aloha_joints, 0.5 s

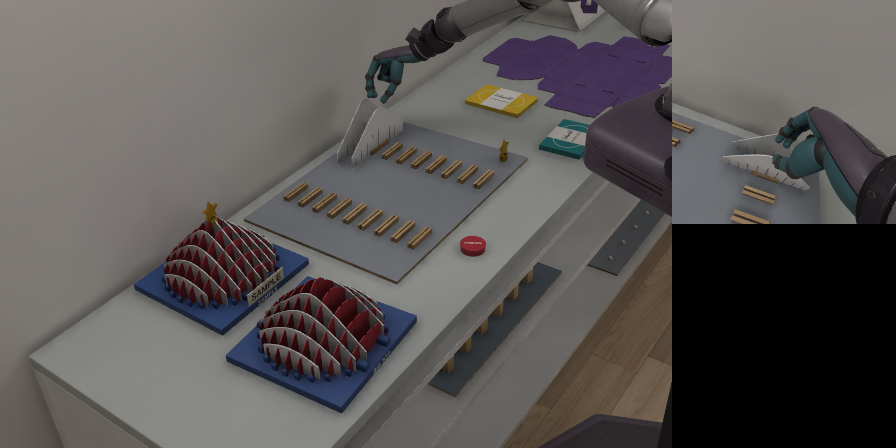R joints 8 88 24 35 34 30 -54, 813 125 149, 1 40 -92, 93 33 16, 17, tips 15 31 124, 24 63 126, 6 62 126, -10 40 66, -21 39 59. Torso joints 867. Base. Camera -657 1034 997, 73 -38 -57, -51 -86 -7
[0.139, 1.540, 0.417, 0.613, 0.597, 0.516, -0.936, 0.18, 0.015, 0.031, 0.124, 0.024, 0.063, 0.126, 0.006, 0.062, 0.126, -0.010, 0.040, 0.066, -0.021, 0.039, 0.059, 0.867, 0.000, 0.000, 0.000]

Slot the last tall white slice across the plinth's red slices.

[0.131, 1.561, 0.404, 0.572, 0.594, 0.527, -0.912, 0.18, 0.014, 0.030, 0.125, 0.024, 0.063, 0.126, 0.006, 0.062, 0.126, -0.010, 0.040, 0.065, -0.021, 0.039, 0.060, 0.867, 0.000, 0.000, 0.000]
